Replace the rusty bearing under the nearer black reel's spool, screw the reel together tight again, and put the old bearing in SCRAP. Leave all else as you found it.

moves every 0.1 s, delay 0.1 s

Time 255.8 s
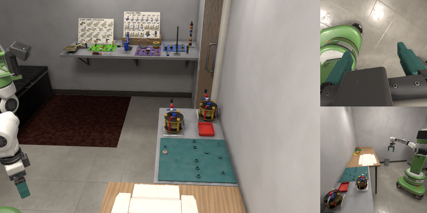C531 R376679406500600500560500420094e292639413

hold
R500498500
R500494500e500494500
R500488500e500488500
R500483500e500482500
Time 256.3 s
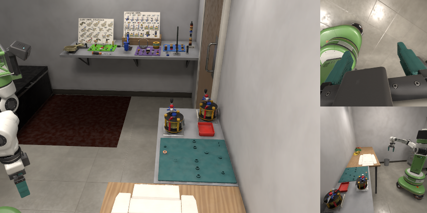C531 R376677406500600500560500420094e292638413

R500478500e500479500
R500473500e501476500
R500474500e501477500
R500477500e500478500
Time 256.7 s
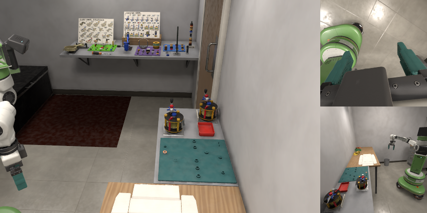C531 R376667406500600500560500420094e292629413

R500479500e500479500
R500479500e500479500
R500480500e500480500
R500479500e500480500
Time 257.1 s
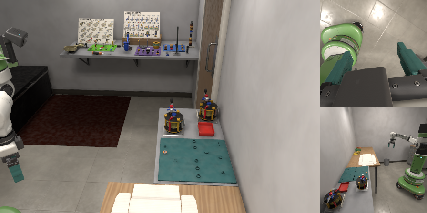C531 R376658406500600500560500420094e292620413

R500480500e500480500
R500481501e500480500
R500481501e500480500
R500479500e500480500
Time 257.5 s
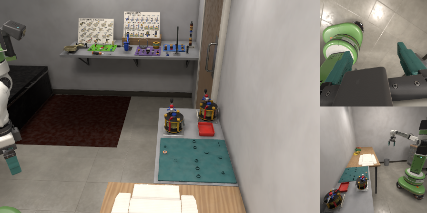C531 R376649406500600500560500420094e292611413

R500479500e500480500
R500480500e500480500
R500480500e500480500
R499481500e500481500
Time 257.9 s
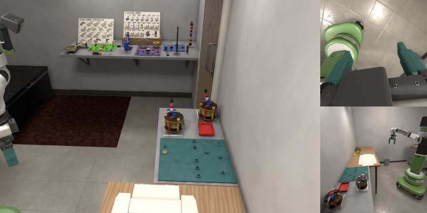C531 R376641406500600500560500420094e293603413

R500481500e500481500
R500482500e500482500
R500484500e500483500
R500489500e499486500
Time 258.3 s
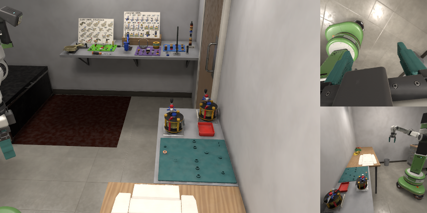C531 R376634406500600500560500420094e292595413

R500494500e499492500
hold
hold
hold
hold
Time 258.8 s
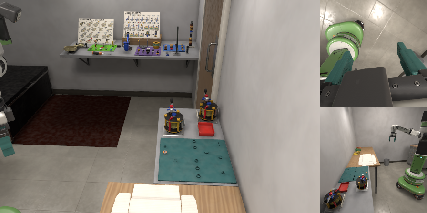C531 R376631406500600500560500420094e292591413

hold
B502501498
R500500500 B506503493
B512506488
B517509483
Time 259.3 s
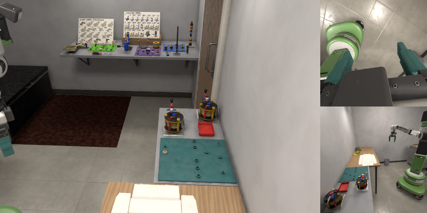C531 R376631406500600500559500420094e292591414

B521511478
B525513474
B530515470
B534517465
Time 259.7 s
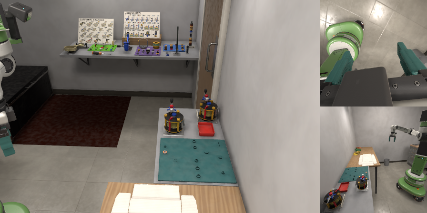C531 R377631407500600500554500416094e294591420

B537519462
B540521459
B543522456
B546522453
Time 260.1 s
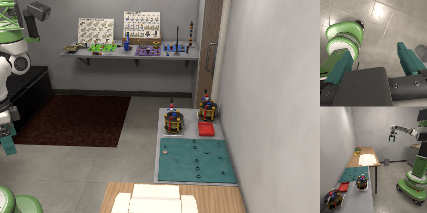C531 R379631408500600500544500410094e299591432

B547523452
B548523451
B549524450
B549524450
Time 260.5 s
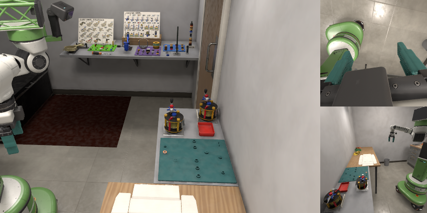C531 R382631410500600500530500405094e306591445

B548524451
B547523451
B546522453
B544522455
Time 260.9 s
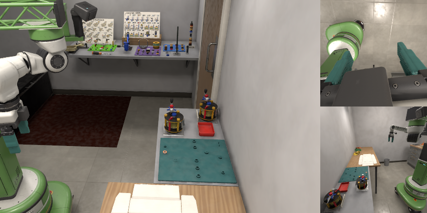C531 R385631411500600500515500401094e315591457

B542521457
B539519460
B535517464
B531516468
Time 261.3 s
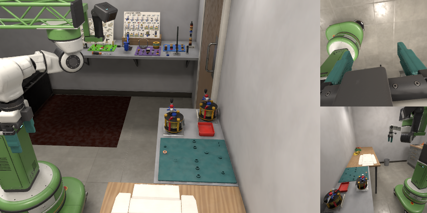C531 R388631411500600500502500400094e325591466

B527514472
B523512477
B518510481
B513507486
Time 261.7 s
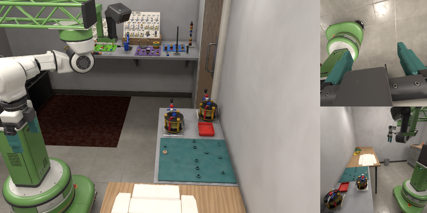C531 R390631411500600500493500400094e332591472

B508504491
B504502496
hold
hold
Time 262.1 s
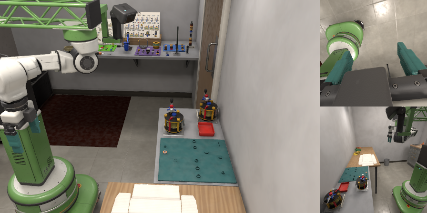C531 R391631411500600500490500401094e335591474

hold
R521504508e504483498
R542509516e510481490
R551512520e514490483
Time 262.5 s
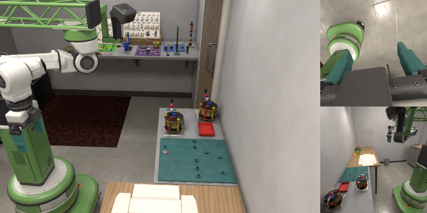C531 R397632413500600500490500401094e335589473

R550512520e516500479
R550511520e520501476
R551512520e523501474
R550512521e525500474
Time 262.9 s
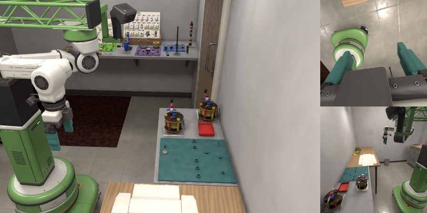C531 R418637422500600500490500401094e342586465

R549511522e528498474
R549511523
R548512525
R547512527
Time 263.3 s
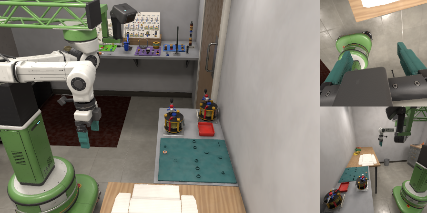C531 R439642431500600500490500401094e354586453

R545512529
R544511531e541501477
R543511533e543499479
R541511535e545503481
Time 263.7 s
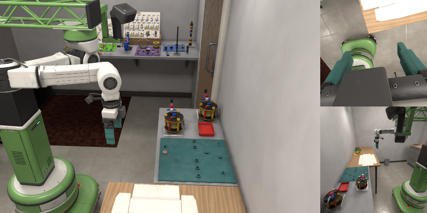C531 R458647444500600500490500401094e370587443

R540511536e546514481
R538511539
R537511540
R534511542
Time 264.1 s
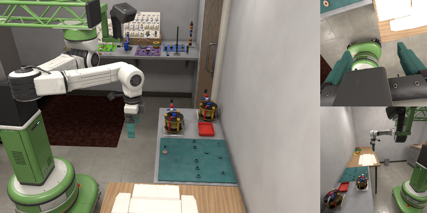C531 R475652460500600500490500401094e390590435

R533510543500499500500
R531510545e554504497
R529510546e555503501
R527509547e556506505
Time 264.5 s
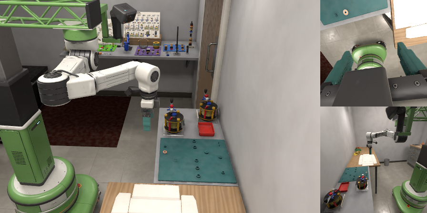C531 R489657478499600500491500400094e413593432

R525509548e555506508
R523510549
R521509550
R519508551
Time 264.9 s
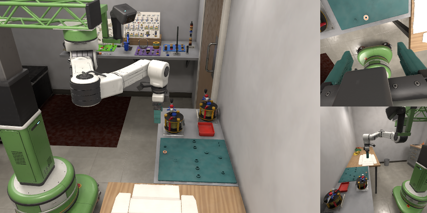C531 R499661498499600500491499400094e437595436

R517508552
R516508552e551507527
R515508553
R514508553
